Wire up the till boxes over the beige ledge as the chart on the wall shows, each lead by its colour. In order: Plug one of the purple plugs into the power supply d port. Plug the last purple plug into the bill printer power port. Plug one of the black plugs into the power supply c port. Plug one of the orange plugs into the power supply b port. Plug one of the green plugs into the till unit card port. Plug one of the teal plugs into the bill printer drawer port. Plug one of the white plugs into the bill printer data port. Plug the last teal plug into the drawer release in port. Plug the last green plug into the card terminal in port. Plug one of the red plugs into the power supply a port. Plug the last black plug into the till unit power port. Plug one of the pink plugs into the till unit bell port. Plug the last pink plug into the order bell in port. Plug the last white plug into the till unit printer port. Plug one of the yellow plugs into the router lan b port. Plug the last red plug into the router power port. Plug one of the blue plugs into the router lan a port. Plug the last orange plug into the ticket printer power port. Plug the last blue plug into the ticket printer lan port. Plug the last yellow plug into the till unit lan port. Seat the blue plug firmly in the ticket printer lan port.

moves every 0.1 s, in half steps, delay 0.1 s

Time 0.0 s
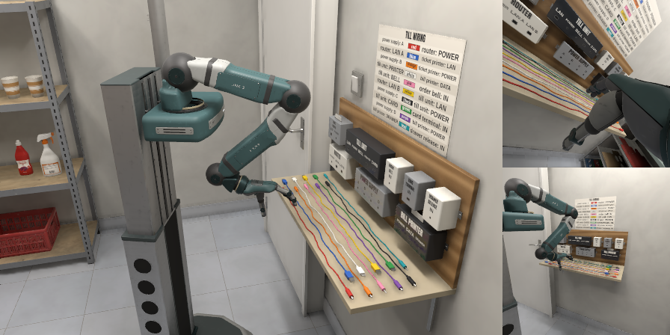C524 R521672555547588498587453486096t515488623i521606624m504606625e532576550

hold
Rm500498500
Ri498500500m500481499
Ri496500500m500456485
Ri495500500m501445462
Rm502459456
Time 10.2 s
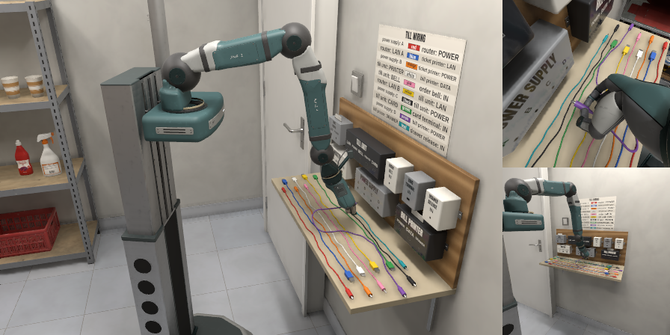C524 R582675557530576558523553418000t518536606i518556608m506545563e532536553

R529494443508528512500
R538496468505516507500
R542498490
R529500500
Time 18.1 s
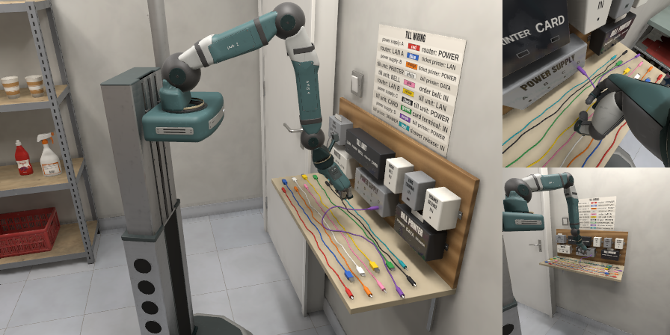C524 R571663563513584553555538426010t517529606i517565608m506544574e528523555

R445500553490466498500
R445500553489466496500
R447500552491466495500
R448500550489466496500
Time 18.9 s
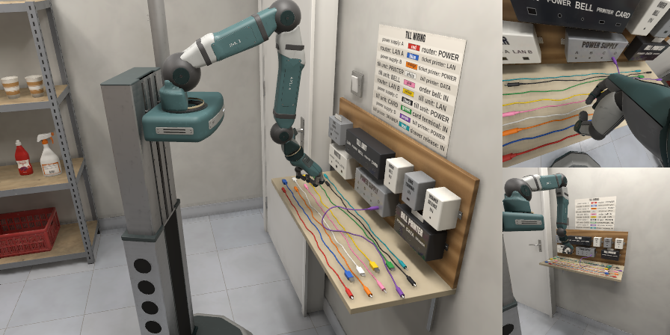C524 R547663583495591541588524458010t517529606i517565608m506544574e527521570

R453504547491466495500
R454506544491466495500
R455508542491466495500
R455512542491466495500
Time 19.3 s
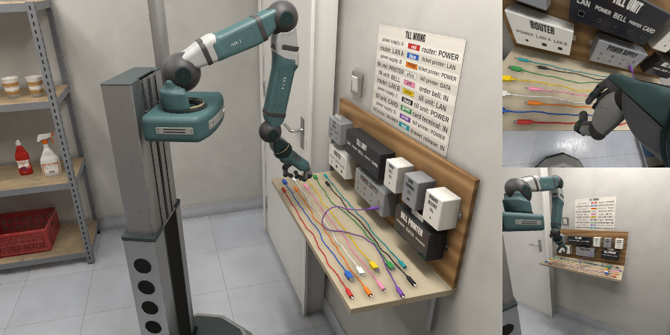C524 R537664591489594532596518480010t517529606i517565608m506544574e525523579

R457518541492466492500
R460524538492466492500
R469524529493474494500
R485512515497486497500
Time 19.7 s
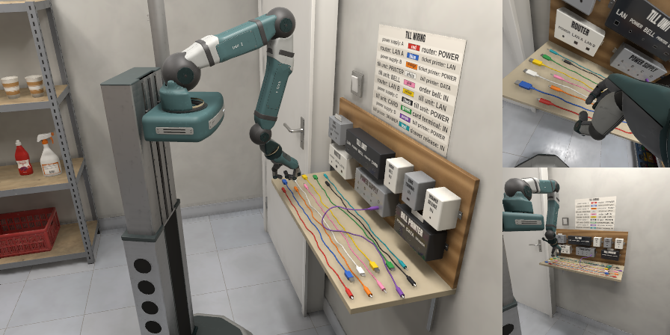C524 R528669599487597522599512504010t517529606i517565608m506544574e524528589

hold
hold
hold
B500500497
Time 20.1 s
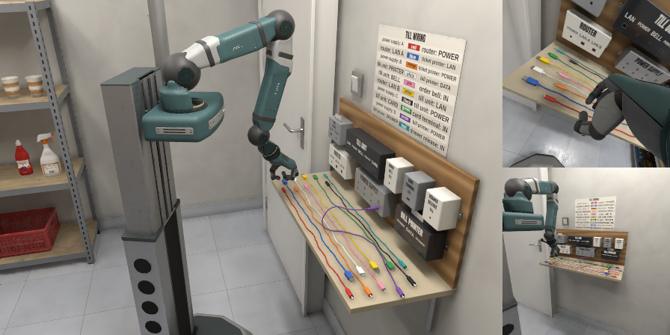C524 R527669600487597521599512507010t517529606i517565608m506544574e524530591

B500500489
R500500500 B500500475
B500500461
R501500497 B500500449
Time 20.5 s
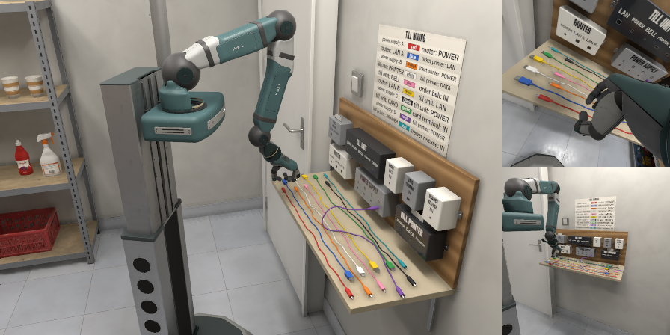C524 R529669595488597522599512502010t517529606i517565608m506544574e525530588

B500500440
B500500433
B500500428
B500500425
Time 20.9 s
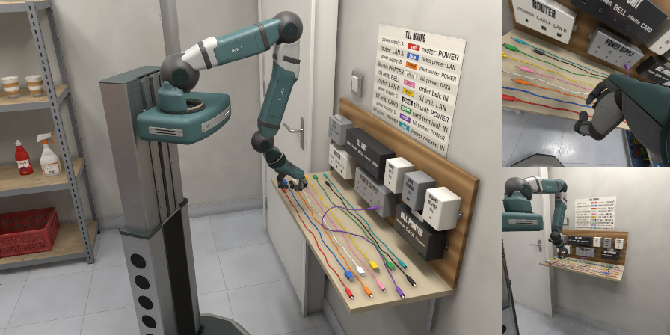C524 R534669574493597524598512481010t517529606i517565608m506544574e529530567

B500500425
B500500427
B500500433
B500500441
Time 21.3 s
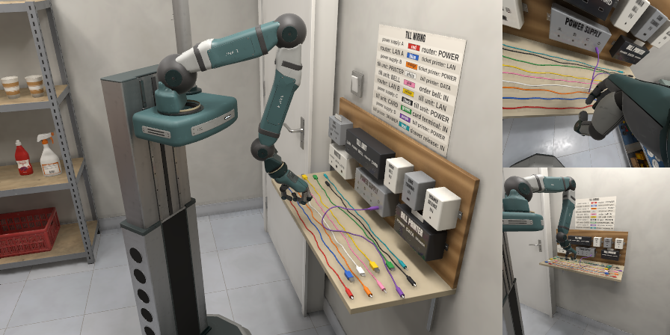C524 R534669553498597525591512460010t517529606i517565608m506544574e528530546

B500500451
B500500463
B500500477
B501500490
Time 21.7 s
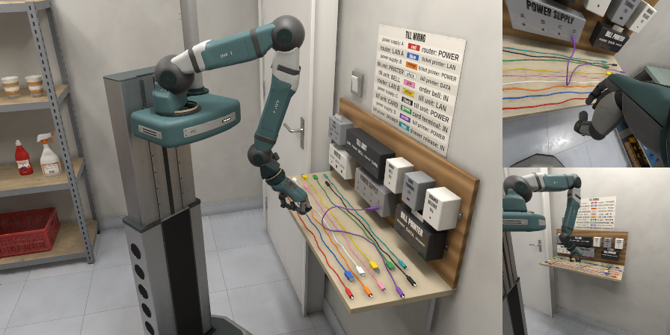C524 R533669542501597525586512451010t517529606i517565608m506544574e526530537

R501500502 B508500498
B521500501
B537500501
B549500501
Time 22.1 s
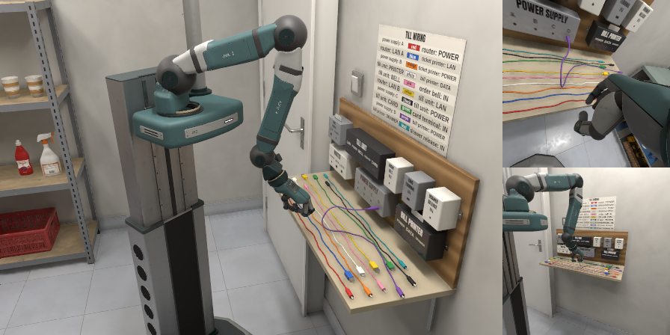C524 R536669537502597524586511450010t517529606i517565608m506544574e528530533

B554500500
B553500500
B546500500
B534500501
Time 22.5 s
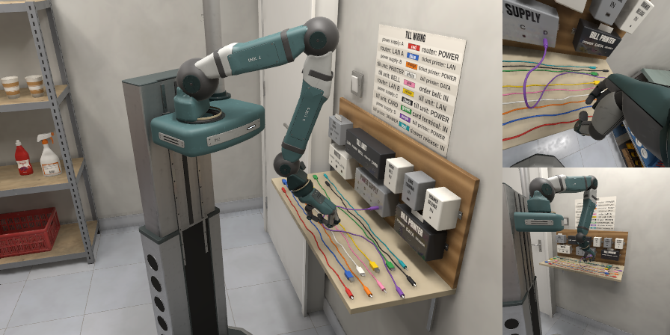C524 R554670521501597525586512450010t517529606i517565608m506544574e544530518

B518500500
B505500496
B499500486
B498500473
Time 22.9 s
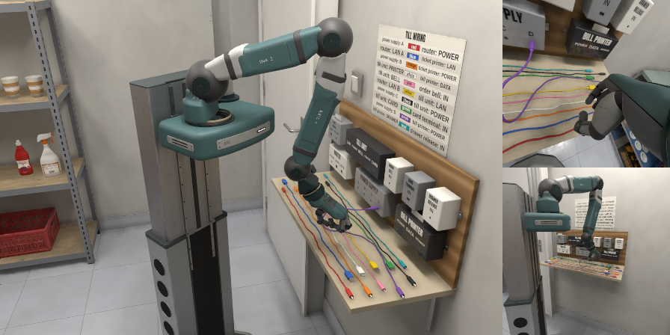C524 R558669516501597525585512449010t517529606i517565608m506544574e551530511

R500502496 B499500459
B500500447
R499500498 B501500438
B500500432
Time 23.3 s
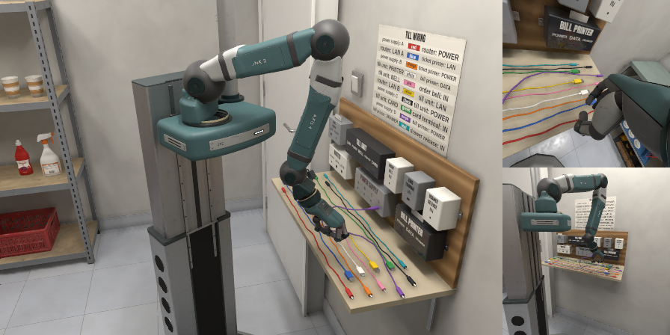C524 R554670503505597524578512438010t517529606i517565608m506544574e547530501

B500500427
B500500424
B500500425
B500500428
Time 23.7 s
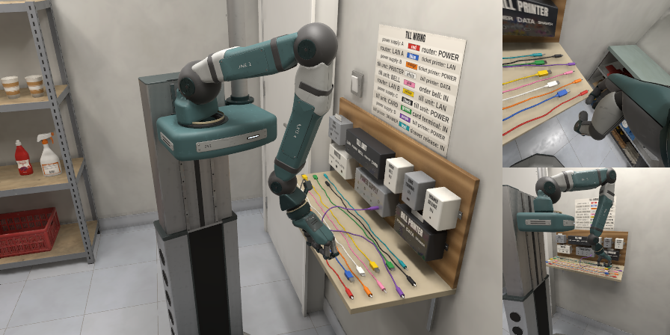C524 R545670483510597523562512423010t517529606i517565608m506544574e537530483

B500500434
B500500442
B500500453
B500500464
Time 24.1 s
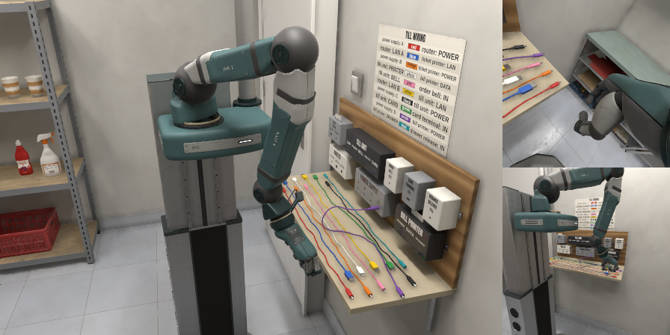C524 R533670469514597520547512412010t517529606i517565608m506544574e525530469

B500500478
R501500502 B500500491
hold
hold
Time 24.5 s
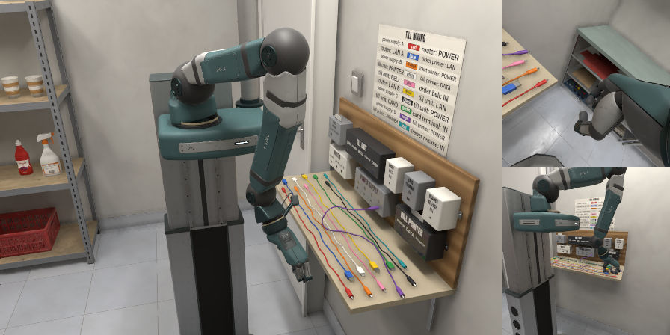C524 R529670465515597520542512410010t517529606i517565608m506544574e520530464

hold
hold
R520504500495486502500
R542508501491474504500
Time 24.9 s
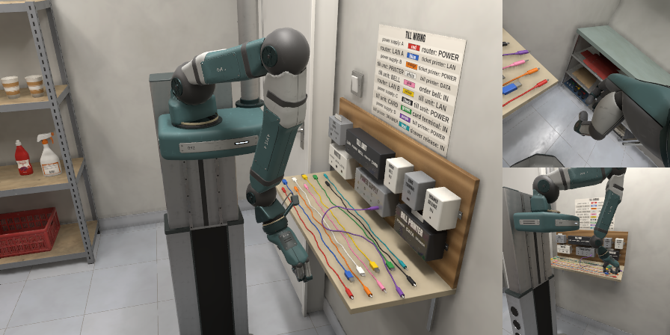C524 R529670465515597519543511410010t517529606i517565608m506544574e520530464

R553510501489468505500
R554510502487468506500
R553510501487468506500
R553510501487468506500
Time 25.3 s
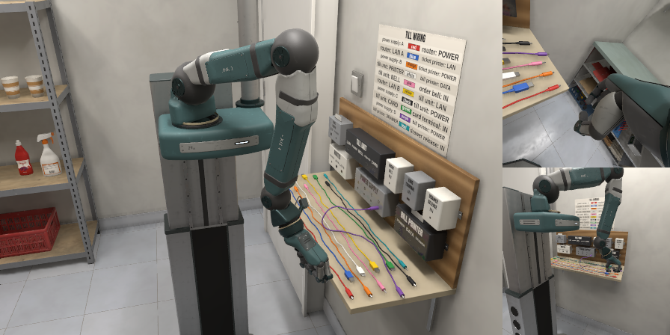C524 R540672465507599513562506422010t517529606i517565608m506544574e525531469

R555510502486468504500
R556510503486470504500
R556510503486470504500
R556510503486470504500
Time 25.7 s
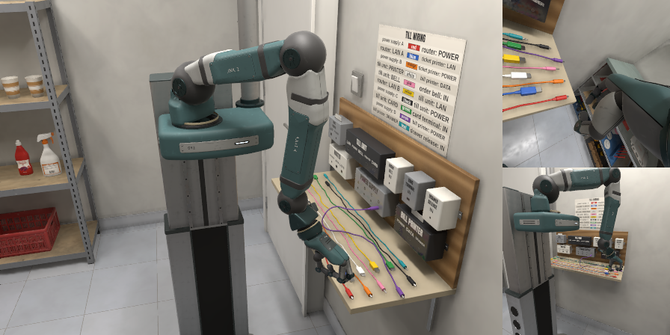C524 R553675465500600502580501441010t517529606i517565608m506544574e531534476

R558510503485470505500
R558510503485470505500
R558512503485470505500
R558512503485470505500
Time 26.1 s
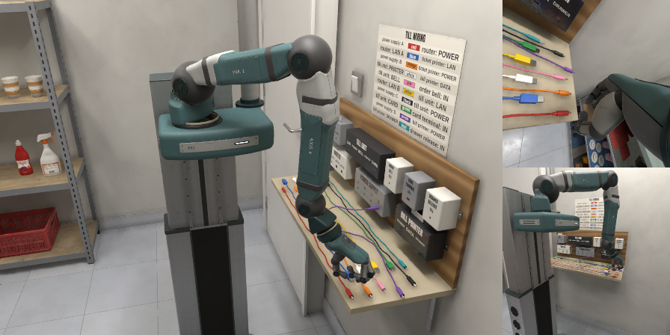C524 R564677464497600492591499458010t517529606i517565608m506544574e534536479

R561510504484470503500
R561510504482470504500
R561512504482472504500
R561512504482472504500
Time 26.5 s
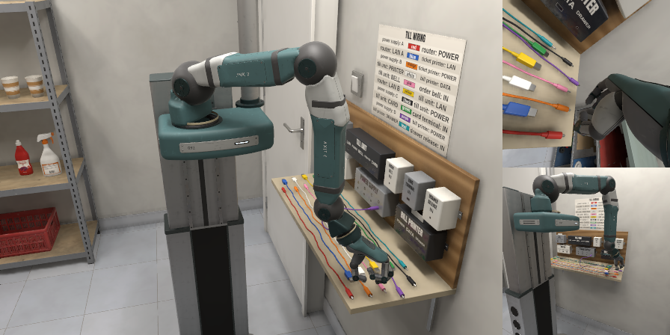C524 R577679464497598478598498479010t517529606i517565608m506544574e537540483

R561512504481472502500
R563512503481472502500
R561512504481472502500
R556510503484476503500
